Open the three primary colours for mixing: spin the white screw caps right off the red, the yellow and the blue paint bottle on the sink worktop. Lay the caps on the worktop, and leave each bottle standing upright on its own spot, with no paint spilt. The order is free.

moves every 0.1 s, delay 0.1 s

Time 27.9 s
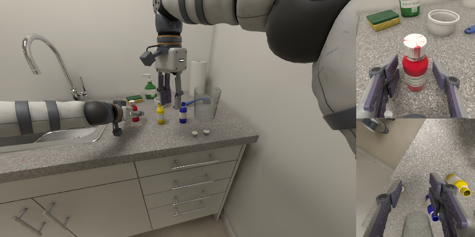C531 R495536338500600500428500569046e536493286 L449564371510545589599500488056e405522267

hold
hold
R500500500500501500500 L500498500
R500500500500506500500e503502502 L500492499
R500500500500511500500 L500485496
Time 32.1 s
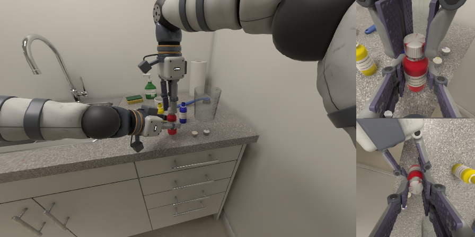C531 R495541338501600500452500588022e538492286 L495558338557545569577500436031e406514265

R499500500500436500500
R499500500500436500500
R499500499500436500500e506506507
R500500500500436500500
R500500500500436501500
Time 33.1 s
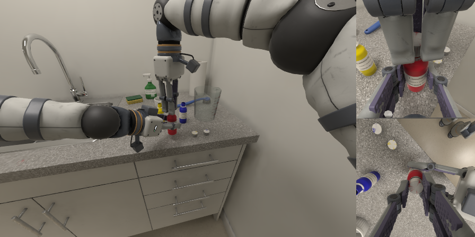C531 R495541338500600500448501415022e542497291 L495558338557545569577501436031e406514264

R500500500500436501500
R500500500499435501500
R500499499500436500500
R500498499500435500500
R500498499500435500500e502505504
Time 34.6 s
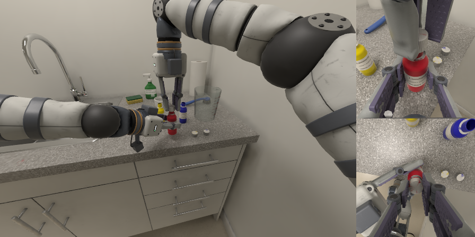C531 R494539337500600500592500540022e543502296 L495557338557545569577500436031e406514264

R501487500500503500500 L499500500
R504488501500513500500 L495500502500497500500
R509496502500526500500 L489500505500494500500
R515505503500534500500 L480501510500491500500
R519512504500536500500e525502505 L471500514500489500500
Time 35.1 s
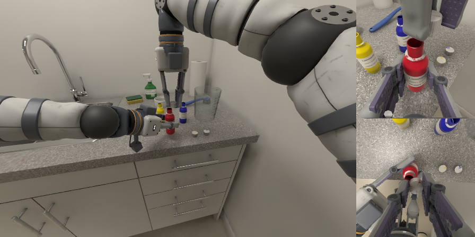C531 R497536338500600500598500519022e542501294 L492558339554545571580500440032e406514264

R518523504500536500500 L460500519500487500500
R515532503500536500500 L453500523500485500500
R510538502499536500500 L448501525500484500500
R506537501500536501500 L447500526500484500500
R503534500500537501500 L446499527500484501500
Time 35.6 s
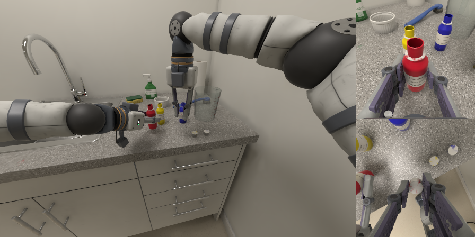C531 R503549340500600500592500462022e554503297 L472558349537545581591500459032e400516261

R502532500500537500500 L448500528500484501500
R501528500500536500500e505507504 L453500530500485500500
R500525500500536500500 L460501532500486500500e506500506
R500522500500536500500 L475502533500488500500
R500518500500535500500 L490503532501490501500
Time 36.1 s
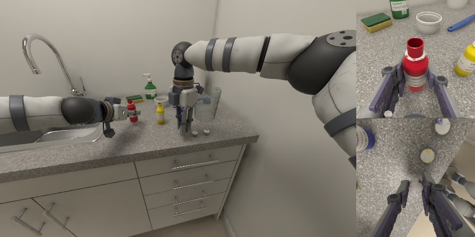C531 R504563340500600500555500416022e558506299 L450558362517546587598500481032e399517260

R500515500500528500500 L500511524
R500512500500520500500 L502515516
R500508500500511500500 L502515507
R500506500 L501511502500500499500
L502506500
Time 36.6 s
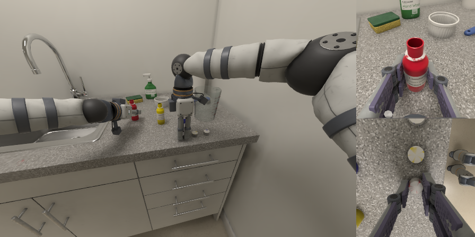C531 R504569340501600500521500402022e558506299 L448563371510545589599500488032e405520266

hold
L501501500
hold
hold
R500501500500500500524 L500500500500500500526
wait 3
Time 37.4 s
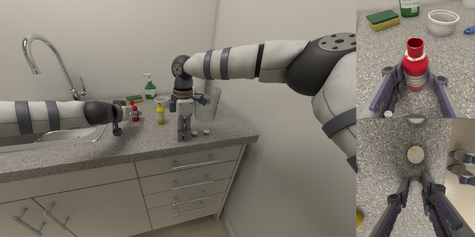C531 R504569340500600500521500402022e558507299 L449564371511545589599500488032e405522267

R500500500
hold
R500496500 L500498496
R500491500 L499496488
R500483500 L497492476
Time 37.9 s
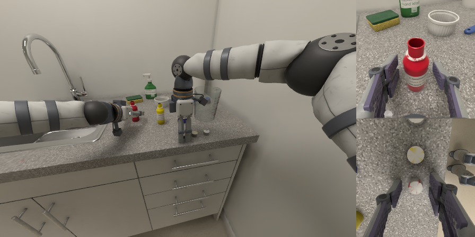C531 R504569340500600500521500402046e558507299 L449564371511545589599500488058e405521267

R500474499 L495489464
R500466497 L493485455
R501459496e498487493 L491482449
R501458493e499487492 L490480448
R502460491 L489479449
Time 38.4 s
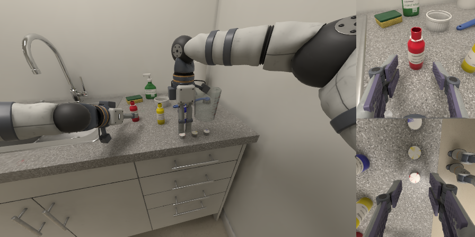C531 R504557339500600500521500402046e557502297 L446559354510545589599500488058e395518256

R502469490 L490483457
R501478491 L492488467
R501486494 L495492481
L498496492
hold
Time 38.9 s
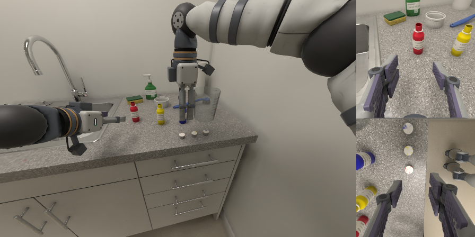C531 R505544336500600500521500402046e556498294 L442552337511545589599500488058e386515241

hold
hold
hold
hold
hold
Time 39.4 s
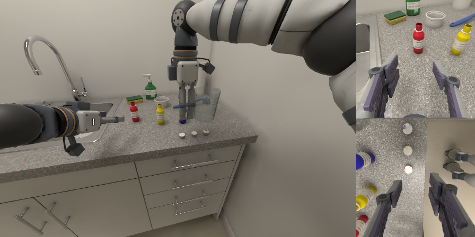C531 R505543336500600500521500402046e556497294 L442552336511545589599500488058e386515241

hold
hold
hold
hold
hold
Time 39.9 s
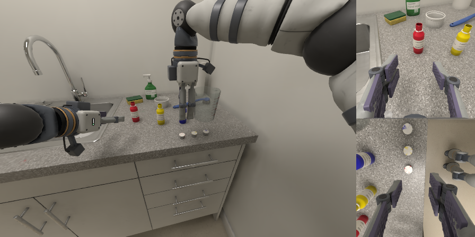C531 R505543336500600500521500402046e556497294 L442552336511545589599500488058e386515241

done
